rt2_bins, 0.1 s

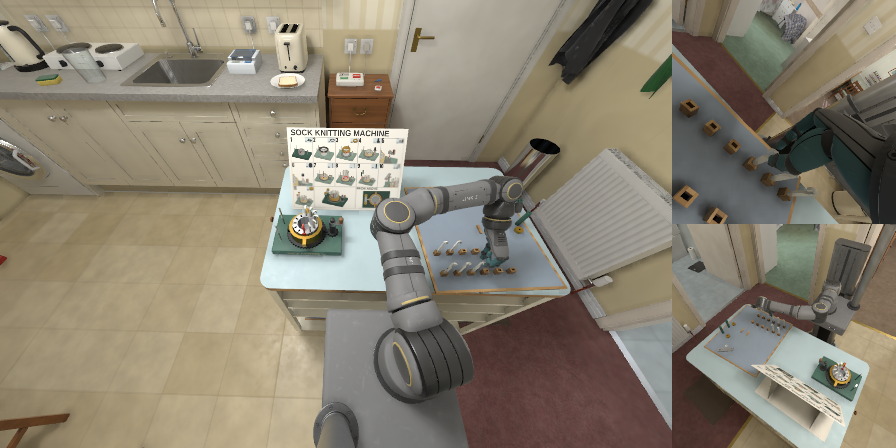R 321 -273 101, 0 0 -100, -100 -6 0, 3, tips 12 28 105, 13 51 105, 5 36 62. Base. Camera 13 160 698, 58 1 -81, 2 -100 0

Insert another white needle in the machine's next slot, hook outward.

0 128 128 127 128 128 128 243 128 128 128 128 128 128 128 128 128 128 128 128
